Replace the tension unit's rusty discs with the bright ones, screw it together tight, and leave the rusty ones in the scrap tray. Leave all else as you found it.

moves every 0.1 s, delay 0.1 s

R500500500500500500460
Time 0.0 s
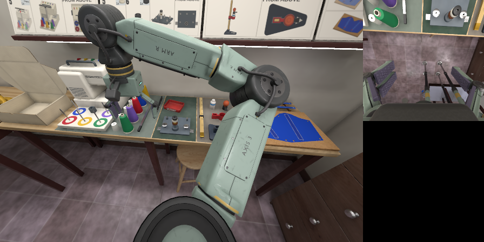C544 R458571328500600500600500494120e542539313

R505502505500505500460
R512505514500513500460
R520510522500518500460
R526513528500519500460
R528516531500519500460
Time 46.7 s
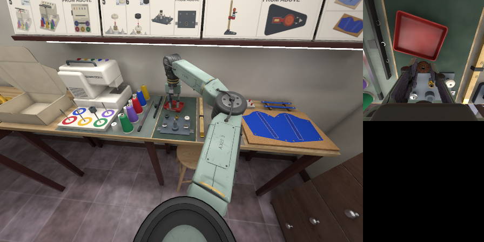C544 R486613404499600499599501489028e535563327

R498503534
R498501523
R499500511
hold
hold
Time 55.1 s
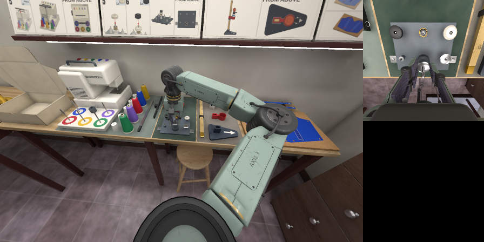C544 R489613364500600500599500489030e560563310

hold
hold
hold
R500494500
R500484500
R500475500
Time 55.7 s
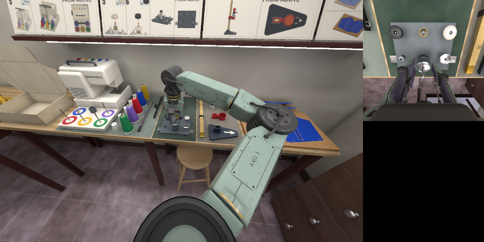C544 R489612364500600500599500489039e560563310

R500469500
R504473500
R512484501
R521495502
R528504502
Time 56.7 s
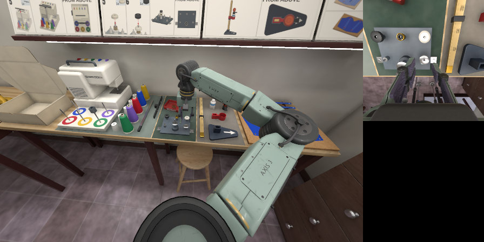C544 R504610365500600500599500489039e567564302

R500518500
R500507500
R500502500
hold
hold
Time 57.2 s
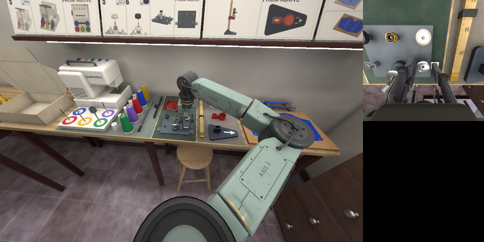C544 R504619365500600500599500490039e568568302

hold
R500500500500500500461
hold
hold
hold
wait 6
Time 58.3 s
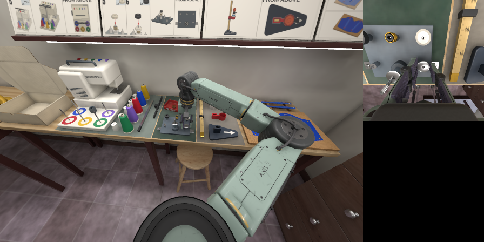C544 R504619365500600500599500490028e568568302

hold
hold
R500496500
R500488500
R500481500
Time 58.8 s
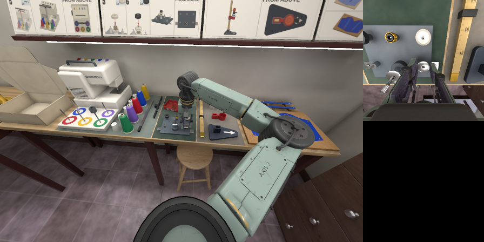C544 R504618365500600500599500490028e568568302

R500478500
R496472500
R488464500
R479466498
R471478498
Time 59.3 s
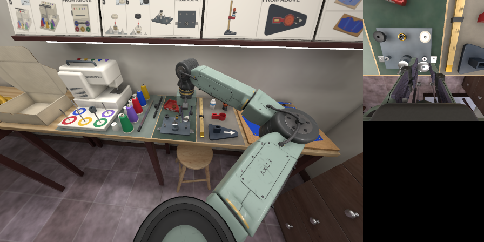C544 R502604365500600500599500489028e566561303

R472493499
R477503499
R485507499
R494508499
R499508500
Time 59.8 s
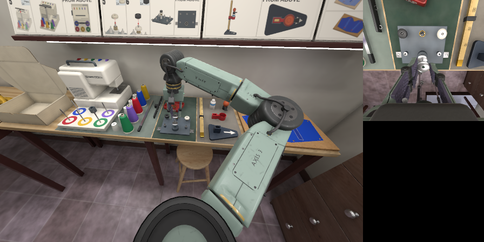C544 R489600364500600500599500489028e559557309

R500508500
R500506500
hold
hold
R500500500
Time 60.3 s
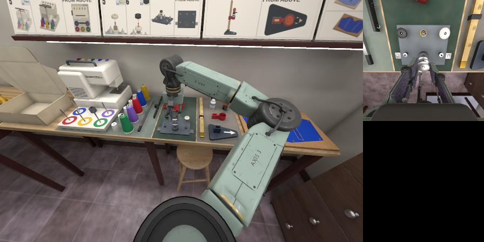C544 R489603364500600500599500490028e559559309

hold
R500507500
R500520500
R500523500
R500514500
R500505500
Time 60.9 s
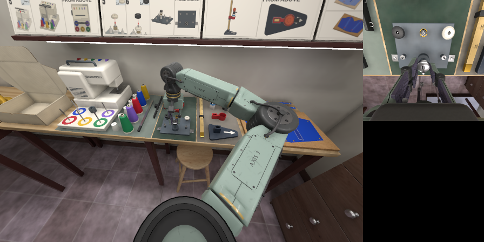C544 R489610364500600499599500490028e560562310

hold
hold
hold
R500500500500500500511
hold
hold
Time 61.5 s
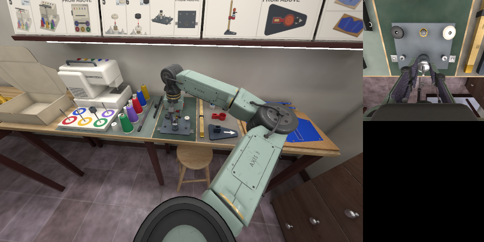C544 R489611364500600500599500490029e560562310

hold
hold
hold
R500495500
R500486500
R500477500
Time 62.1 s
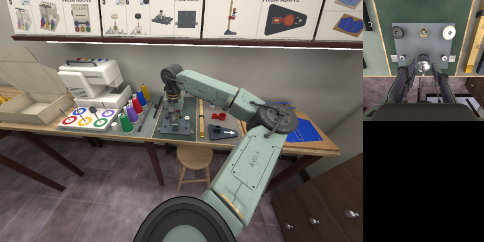C544 R489610364500600500599500490039e560562310

R500473500
R501477503
R501489508
R501501516500500500500
R502506524
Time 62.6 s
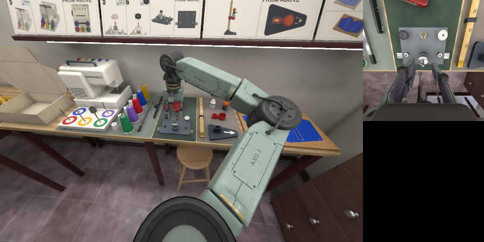C544 R489600366500600500599500490039e558557310

R503510528
R503514529
R503520526
R502524520
R501526512
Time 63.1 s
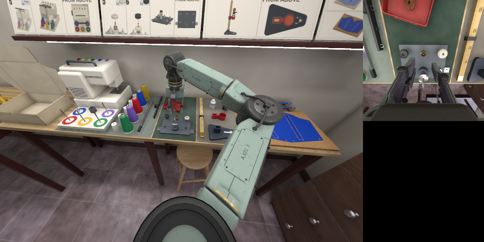C544 R491606379500600499599500489039e552561316

R500525504
R500519501
R500512500
R500506500
R500502500
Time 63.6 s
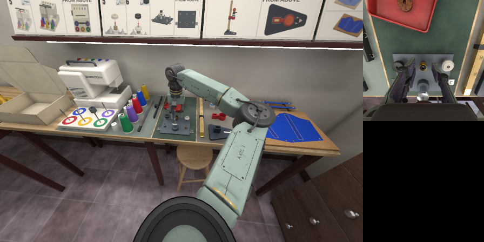C544 R491617383500600500599500489039e552566317

hold
hold
R500500500500500500461
hold
hold
hold
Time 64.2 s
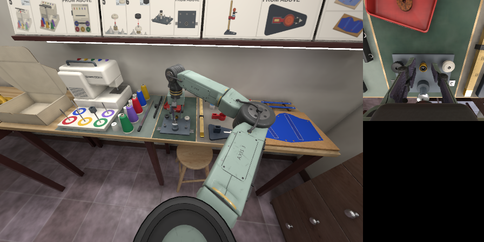C544 R491618383500600500599500489034e552567317

hold
hold
hold
hold
hold
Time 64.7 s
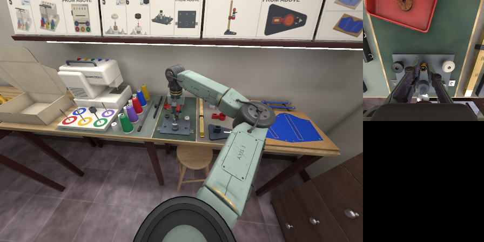C544 R491618383500600500599500489016e552567317

hold
R500490500
R500479499
R499471494
R499468488
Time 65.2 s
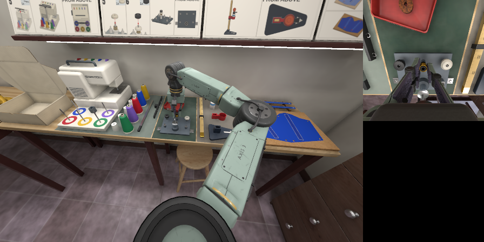C544 R491614382500600500599500489016e552564317

R498472480
R498479474
R497484471
R497490471
R498496477
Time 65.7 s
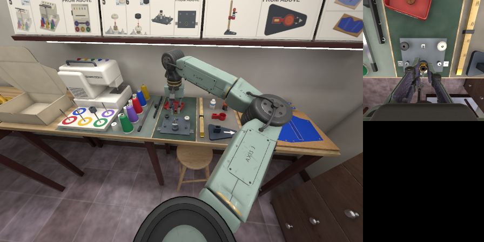C544 R490600371500600501599500490016e556557312

R499500485
R499504492
R500506497
R500508500
R500508500
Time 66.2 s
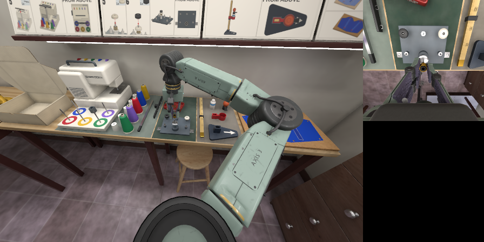C544 R489600364500600500599500490016e559557309

R500505500
hold
hold
R500512500
R500523500
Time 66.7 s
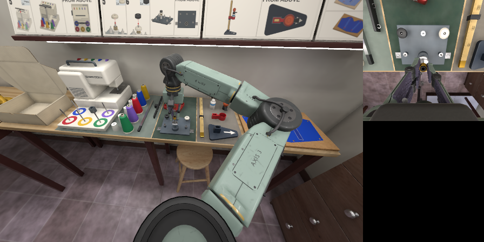C544 R489602364500600500599500489016e559558309

R500520500
R500509500
R500502500
hold
hold
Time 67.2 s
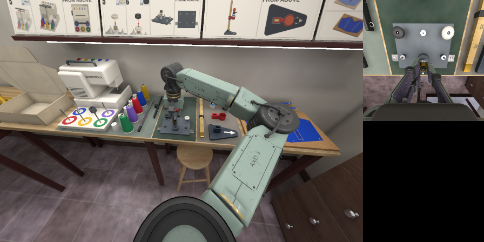C544 R489610364500600500599500490016e560562309

R500500500500500500523
hold
hold
hold
hold
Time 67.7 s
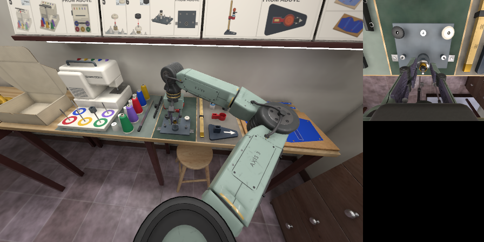C544 R489610364500600500599500490036e560562309

hold
R500496500
R500488500
R500480500
R500476500
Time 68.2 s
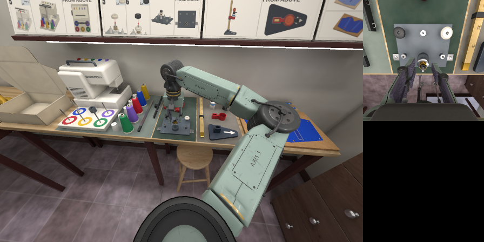C544 R489606364500600500599500489039e560561309

R503480503
R507490508
R514501515
R522507522
R526511525
